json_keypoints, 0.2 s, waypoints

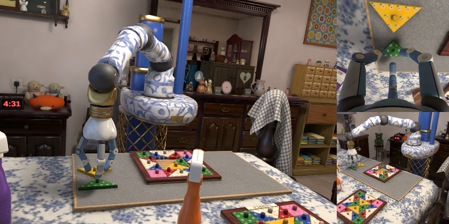R 588 -342 62, -1 0 -100, 50 86 -1, 36, tips 0 -26 147, 22 13 146, -22 13 147. Base. Camera 1337 -452 388, -91 37 -20, 35 93 10
{"arm": {"points": [588.9, -341.2, 181.9, 574.3, -365.7, 62.1, 602.2, -317.7, 61.7], "thumb": [0.0, -25.9, 146.6], "index": [22.2, 13.1, 146.5], "middle": [-22.2, 12.7, 146.6]}, "base": [0.0, 0.0, 0.000]}

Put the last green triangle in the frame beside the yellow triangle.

{"arm": {"points": [589.0, -340.6, 180.1, 575.1, -365.5, 60.3, 602.7, -317.8, 59.9], "thumb": [0.0, -25.4, 146.5], "index": [22.2, 12.5, 146.5], "middle": [-21.9, 12.6, 146.5]}, "base": [0.0, -0.1, 0.000]}
